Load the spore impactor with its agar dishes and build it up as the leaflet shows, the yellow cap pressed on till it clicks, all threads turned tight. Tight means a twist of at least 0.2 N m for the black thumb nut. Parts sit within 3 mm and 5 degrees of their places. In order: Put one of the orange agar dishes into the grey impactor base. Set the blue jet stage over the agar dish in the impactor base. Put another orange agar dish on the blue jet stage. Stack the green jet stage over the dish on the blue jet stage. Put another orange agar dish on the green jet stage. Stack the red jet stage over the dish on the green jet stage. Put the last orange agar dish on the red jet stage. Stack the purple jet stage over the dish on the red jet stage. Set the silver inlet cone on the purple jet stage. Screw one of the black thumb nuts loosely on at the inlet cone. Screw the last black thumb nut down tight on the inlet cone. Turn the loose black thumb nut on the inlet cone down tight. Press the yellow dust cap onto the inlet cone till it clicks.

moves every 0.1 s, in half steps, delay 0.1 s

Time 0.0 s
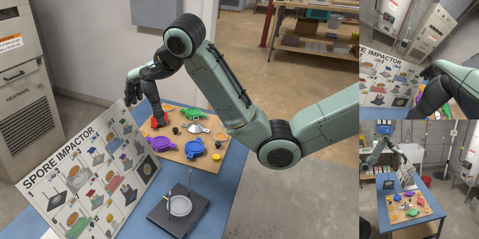C535 R479598402500600500430500571115t519487648i527625649m505626650r484626645e562602373

hold
B500500495
B500500483
B500500468
R502500504 B500500457
B500500452
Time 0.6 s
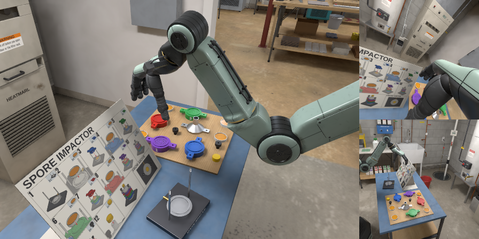C535 R483598413500600500435500576115t519487648i527625649m505626650r484626645e564602377

R502500502 B500500454
B500500463
B500500476
B502500490
R498500496 B510500495
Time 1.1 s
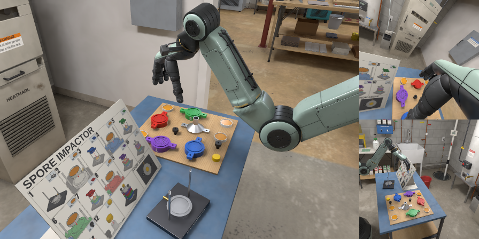C535 R494598435500600500446500584115t519487648i527625649m505626650r484626645e570602390

B524500491
B537499483
B545499478
R499504512 B547499478
B544499480
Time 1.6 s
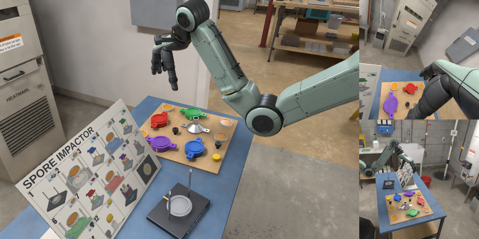C535 R489599458500600500450500587115t519487648i527625649m505626650r484626645e564603406

R503496494 B535499484
R501496492 B521500491
hold
hold
B500500500
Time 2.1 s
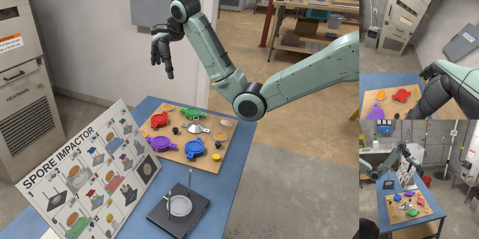C535 R487599476500600499454501589115t519487648i527625649m505626650r484626645e559602424

hold
Ri501500500m501500500r500485501
Ri502500500m502500500r500454492
Ri503500500m502500500r502428461
Rm502500500r503440441
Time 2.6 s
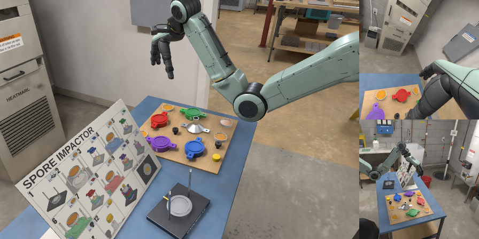C535 R487599476500600500454500589115t519487648i529625649m507626650r484593643e559602423

Rr503470448
hold
Rr500499492
Rt500501500i500497501m500499500r500501495
R502506504t500504501i500493501m500496500r500501496
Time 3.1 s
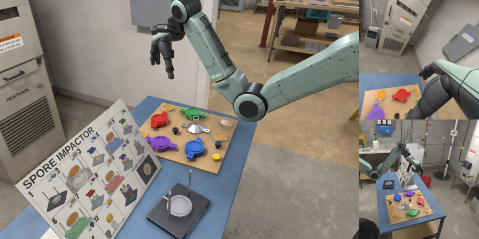C535 R487599476500600500454500589115t519487647i530625649m508626650r487547584e559602423

R501514512t500507501i500490501m500492500
R501530526500498500500t500509501i500490500m500490500
R503548543500494500500t500511500i500490499m500489500
R504562555500494500500t500511500i500490500m500489500
R503570559500494502500t500511500i501490500m500489500
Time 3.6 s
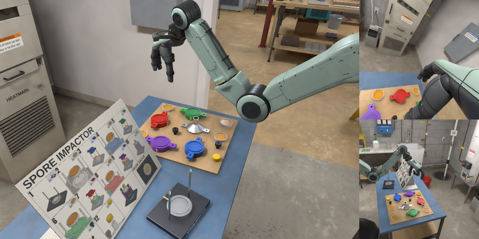C535 R487607482501600500451501587093t520499649i530609650m508613650r487548580e562604425

R505574563500494502500t500511500i501495500m500489500
R505576565500494500500t500505500i500496500m500495500
R503574565502494500500t500504500i500496500m500495500
R503574563502494502500t500499500i500499500m500499500
R505574563502494502500t500510500i500496500m500495500r500500498
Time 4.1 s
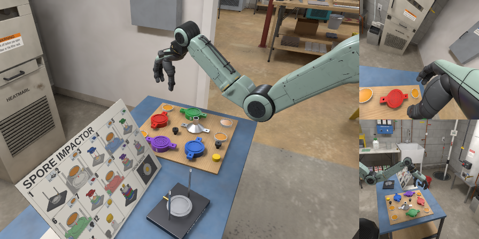C535 R488627500501600499446501584071t520510649i531600650m508601650r487548580e569607430

R505574565502494502500t500501500i500499500m500498500r500500499
R503574565502494502500t500503500i500498500
R503574565502494502500t500498500r500500501
R503574563502494502500
R503574563502494502500
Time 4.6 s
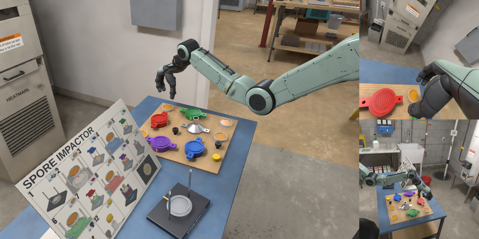C535 R489648517501600499441501581065t520514649i531598650m508599650r487548579e572606438

R504566557502494502500
R503554549
R501540530504498502500
R501528512i500501500
R500516502502500500500
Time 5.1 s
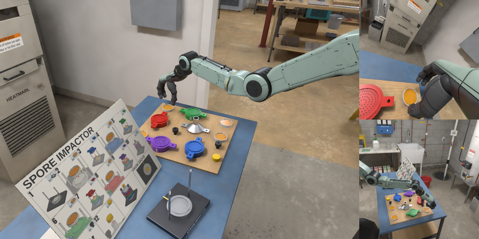C535 R490663529500600500438500579066t520513649i531598650m508599650r487548580e571598446

hold
hold
R500500500
hold
R500506500
R500514500
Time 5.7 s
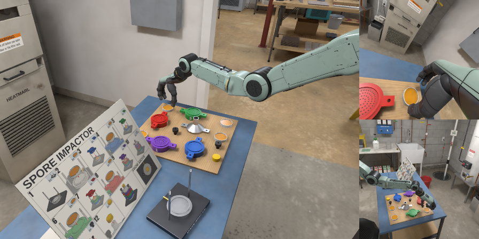C535 R490665529500600500438500579066t520513649i531599650m508599650r487548580e571598446

R500526500
R500536500
R500534500
R500524500
R502512500
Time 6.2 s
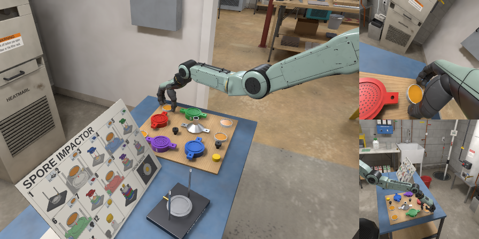C535 R490672529500600500438500579066t520513649i531599650m508599650r487548580e570596447

R502504498
hold
R500500500
hold
Rt500501500i500499500m500499500
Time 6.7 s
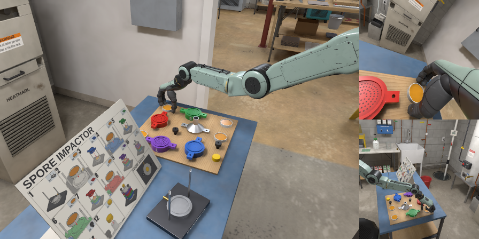C535 R490673529500600500438500579066t520513649i531599650m508599650r487548580e570596448

Rt500504500i500496500m500496500
Rt500507500i500492500m500492500
Rt500510500i500490500m500490500
Rt500509500i500495500m500495500
Rt500503500i500495500m500495500
Rt500501500i500498500m500499500
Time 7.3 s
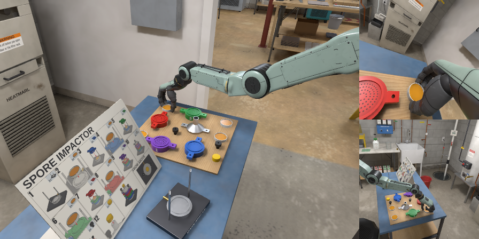C535 R490673529500600500438500579050t520521649i531590650m508590650r487548580e570596448

Rt500504499i499496499m500497499r500500498
Rt500510498i499496499m500496498r500500496
hold
Rt501511498i500494499m500495499r500500496
R500490500r500500497
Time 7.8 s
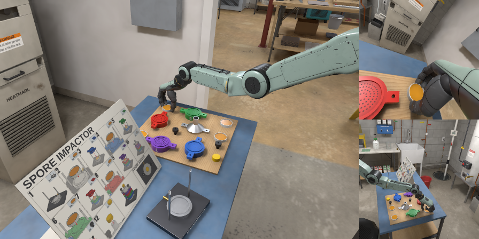C535 R490673529500600500438500579048t519522649i531589650m508588649r487549577e570596448

R500478498t501510499r500500497
R502466486500498500500r500501497
R504460468500496500500
R506460450500496500500r500501497
R507464434500494500500
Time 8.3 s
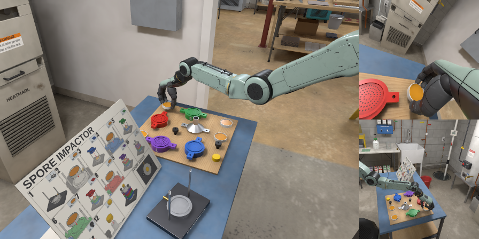C535 R490668527500600501438500578048t519522649i531589650m508588650r487549572e573602444

R506468426498494500500r500501497
R507468416498494500500
R509464406498492500500
R509466398498490498500r500501499
R511466399498492498500
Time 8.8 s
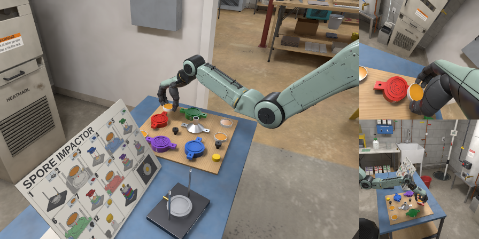C535 R492657505499600501433499574048t519522649i531589650m508588650r487551568e580615429

R511468399498492498500
R509470398498490500500
R509472398498490500500
R510474396498492498500
R510476396498492498500
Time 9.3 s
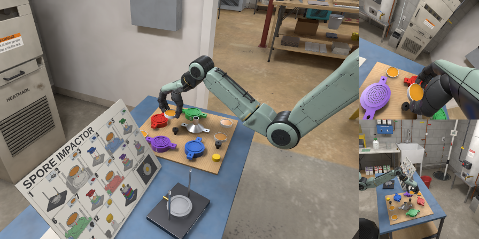C535 R495648477499600501427498568048t519522649i531589650m508588650r487551568e588623415

R510476396498490500500
R510478396498490500500
R510480396498490498500
R508480394498490498500
R508482394496492500500
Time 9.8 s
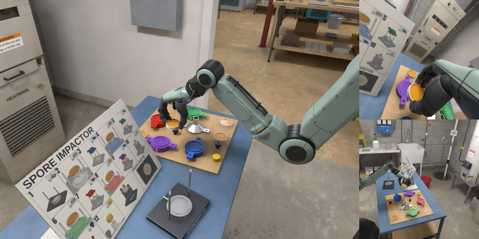C535 R498642449499600501421499562048t519522649i531589650m508588650r487551568e594628403

R510484394496492500500t502510499
R510484394498490498500
R510484396500490498500
R508484396498492500500
R508484394498490500500
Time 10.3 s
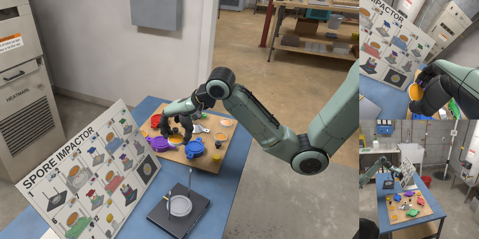C535 R501637420500600501416499555048t520522649i531589650m508588650r487551568e598630395

R510484394498490498500
R510490394498492498500
R510500396498492500500
R508530410498492500500
R506560430498492500500
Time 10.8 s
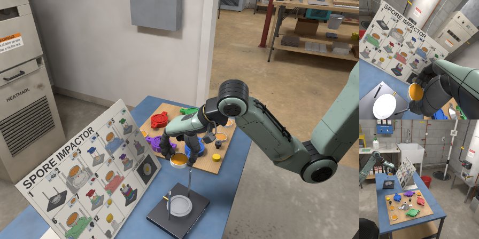C535 R504634391500600501412499548048t521522649i531589650m508588650r487551568e600630388

R504582460
R502594484
R500594498
R500588502
R498566502
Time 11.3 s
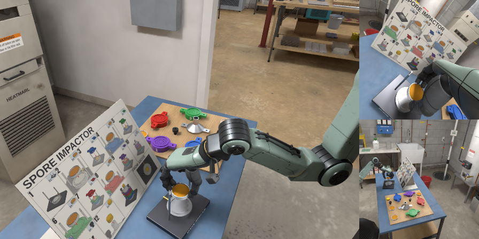C535 R505653381500600501411500545048t521522649i531589650m508588650r487551568e611632388

R500542500
R500520502
hold
hold
R500500500
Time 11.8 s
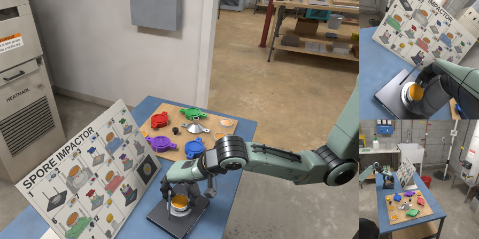C535 R505665381500600500411500545048t521522649i531589650m508588650r487551568e615633388

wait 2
R498502502
R498504502
R500504502t500511498i499494499
R502506500
R500506500
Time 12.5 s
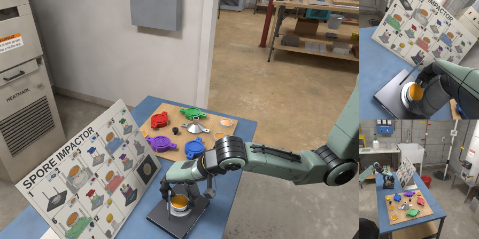C535 R505666381500600500411500545048t520522649i531589650m508588650r487551568e615633389

R500506500
R500506500
hold
hold
Rt500506500i499497500m500497500
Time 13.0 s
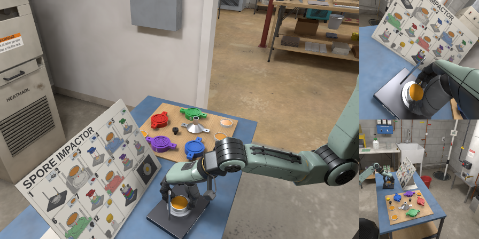C535 R505667381500600500411499545047t520522649i531589650m508588649r487551568e615633389

R500500500t500501500i500499500m500499500
Rt500499500i500501500m500501500
R500502500
Rt500500499i500501500m500502500
R500500500t500499500i500502500
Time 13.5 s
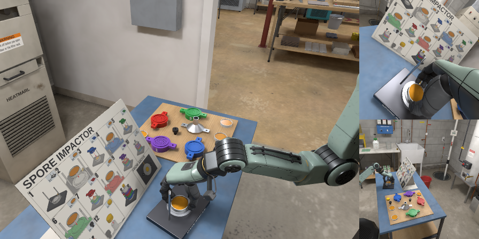C535 R505668381500600500411499545051t520520649i531590650m508588649r487551568e615633389

Rt500496500i500505500m500506500
Rt500492500i500508500m500512500r500498505
R500494502t500491500i500510500m500517500r500497508
R500484500t500490500i500511500m500513500r500498509
R500476500t500490500i500511500m500510500r500499507
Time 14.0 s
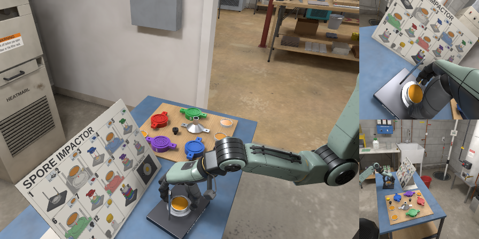C535 R505667382500600500411500545071t520511648i531600650m508603649r487549574e615633389

R500468500t500491500i500510500m500506500
R500446500
R500426502r500500501
R501416510r500500501
R505418523500498498500
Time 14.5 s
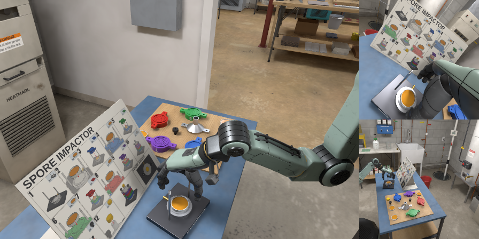C535 R505652382499600500411499545091t520501649i531611650m508611649r487548579e611632388

R511434548500494498500
R516458572500492498500
R518484591500492500500
R521506597500490500500
R521522599500490500500
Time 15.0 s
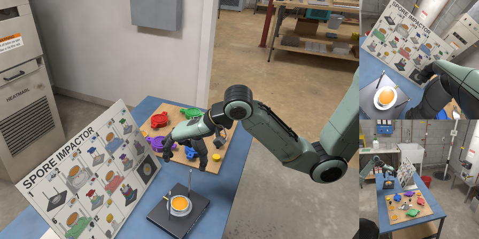C535 R509640400500600500408500539091t520501649i531611650m508611649r487548580e608632390

R519530597502492500500
R522536593502492500500
R522540593502492500500
R520542593502492500500
R520544591502492500500
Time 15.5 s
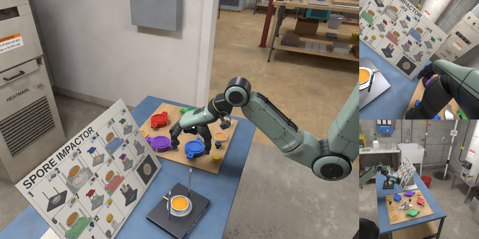C535 R514648423500600500405500532091t520501649i531611650m508611649r487548580e615633394

R520544591502492500500
R518542589500492500500
R516536576500492500500
R514532558502494500500
R508526533
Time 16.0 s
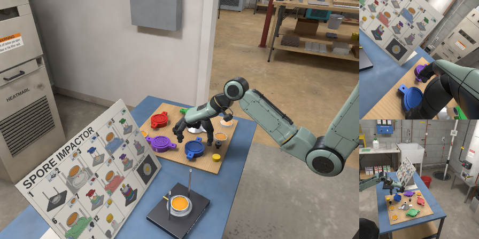C535 R519660447500600499403500524091t520501649i531611650m508611649r487548580e614632398

R503522512
R500512502
hold
hold
hold
R500508498
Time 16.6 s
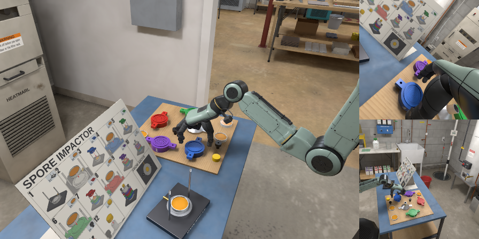C535 R520665452500600500403500523091t520501649i531611650m508611649r487548580e615632398

R500516498
R500526498
R500532500
R500528500
R500518500
